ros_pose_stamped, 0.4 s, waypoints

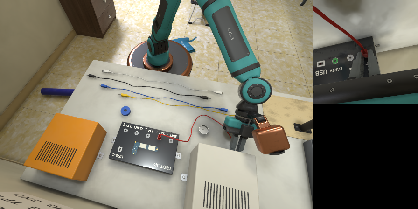R 818 472 55, 77 1 -64, -1 100 0, 11. Camera 998 235 607, -48 -13 -87, -25 97 -1
pose: {position: {x: 0.8184, y: 0.4720, z: 0.0549}, orientation: {x: -0.005, y: 0.905, z: 0.002, w: 0.425}}
gripper: {position: 0.0109}

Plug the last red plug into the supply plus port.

pose: {position: {x: 0.8171, y: 0.4709, z: 0.0538}, orientation: {x: -0.006, y: 0.904, z: 0.003, w: 0.428}}
gripper: {position: 0.0259}
